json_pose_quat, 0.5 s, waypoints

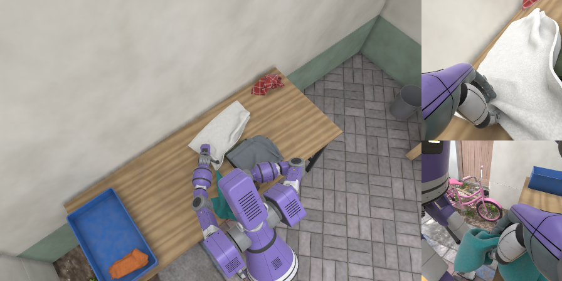R 209 -75 75, -44 0 -90, -10 99 5, 3, tips 6 37 123, 21 54 124, 4 58 125, -12 56 121. L 657 -135 17, 13 -9 -99, -81 56 -15, 24, tips 14 -30 123, 21 -70 126, 4 -70 125, -12 -70 121. Base. Camera -87 275 1983, 37 -22 -90, -59 -80 -5
{"right": {"position": [0.209, -0.075, 0.075], "rotation": [0.226, 0.053, -0.973, -0.011], "gripper": 0.003, "thumb": [0.006, 0.037, 0.123], "index": [0.021, 0.054, 0.124], "middle": [0.004, 0.058, 0.125], "ring": [-0.012, 0.056, 0.121]}, "left": {"position": [0.657, -0.135, 0.017], "rotation": [0.035, -0.462, 0.884, -0.068], "gripper": 0.024, "thumb": [0.014, -0.030, 0.123], "index": [0.021, -0.070, 0.126], "middle": [0.004, -0.070, 0.125], "ring": [-0.012, -0.070, 0.121]}, "base": [0.000, 0.000, 0.000]}

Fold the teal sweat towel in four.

{"right": {"position": [0.245, -0.072, 0.084], "rotation": [0.175, 0.013, -0.985, -0.004], "gripper": 0.000, "thumb": [0.020, 0.076, 0.103], "index": [0.020, 0.035, 0.114], "middle": [0.005, 0.046, 0.119], "ring": [-0.011, 0.052, 0.119]}, "left": {"position": [0.656, -0.131, 0.000], "rotation": [0.035, -0.463, 0.883, -0.067], "gripper": 0.040, "thumb": [0.018, -0.015, 0.126], "index": [0.021, -0.069, 0.126]}}
